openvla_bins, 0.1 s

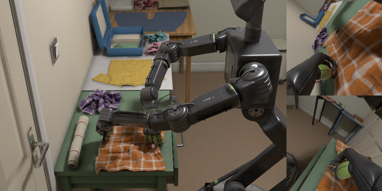R 69 212 1707, 16 86 48, -4 49 -87, 0, tips 16 38 123, 24 50 125, 6 50 123, -10 40 61, -21 40 55. L -167 204 1734, -19 85 49, 1 50 -87, 0, tips 17 -58 119, 23 -63 124, 4 -32 116, -10 -40 62, -21 -40 56. Base. Camera 1828, -3 -87 -50

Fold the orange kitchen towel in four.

128 122 124 128 128 128 0 128 128 128 128 128 128 128 127 128 128 128 128 127 128 127 128 122 124 128 128 128 0 128 128 128 128 128 128 128 128 128 128 128 127 128 128 128 128 128 128
